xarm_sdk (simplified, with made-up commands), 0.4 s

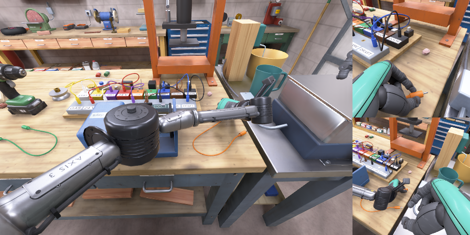R 433 -302 283, -14 46 -88, 96 29 0, 10, tips 15 29 124, 15 64 126, 6 44 75, -10 40 66, -21 39 60. L 629 -158 29, 54 -31 -78, -53 -85 -3, 1, tips 16 -34 125, 16 -57 126, 7 -44 67, -10 -40 60, -22 -40 54. Base. Head 7 34. Camera 142 10 406, 74 10 -66, 12 -99 -1
right.set_servo_cartesian([433.4, -302.2, 282.7, 179.7, -28.6, 107.2])
right.set_gripper_position(90)
right.move_thumb(15.1, 28.8, 124.4)
right.move_index(15.0, 64.4, 125.6)
right.move_middle(6.5, 43.6, 74.5)
right.move_ring(-9.8, 40.3, 66.3)
right.move_little(-21.4, 39.2, 60.0)
left.set_servo_cartesian([628.7, -157.8, 29.0, -178.1, -38.3, -33.3])
left.set_gripper_position(8)
left.move_thumb(16.5, -34.5, 124.7)
left.move_index(15.8, -57.0, 126.1)
left.move_middle(6.6, -43.6, 67.0)
left.move_ring(-10.1, -40.3, 59.6)
left.move_little(-21.6, -40.2, 54.2)
base.move(0.0, 0.0, 0.0)
head.move(6.8, 34.4)

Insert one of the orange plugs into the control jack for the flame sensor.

right.set_servo_cartesian([433.1, -301.9, 282.6, 179.7, -28.6, 107.2])
right.set_gripper_position(92)
right.move_thumb(15.2, 28.7, 124.4)
right.move_index(14.6, 64.8, 125.6)
right.move_middle(6.4, 43.5, 74.6)
right.move_ring(-9.9, 40.3, 66.5)
right.move_little(-21.3, 39.4, 59.6)
left.set_servo_cartesian([628.1, -157.5, 41.8, -178.1, -38.2, -33.4])
left.set_gripper_position(0)
left.move_thumb(16.5, -40.8, 122.6)
left.move_index(16.8, -50.2, 123.2)
left.move_middle(6.7, -44.6, 66.1)
left.move_ring(-10.1, -41.3, 58.6)
left.move_little(-21.5, -41.1, 52.9)
base.move(-0.1, 0.1, 0.0)
head.move(6.6, 34.3)
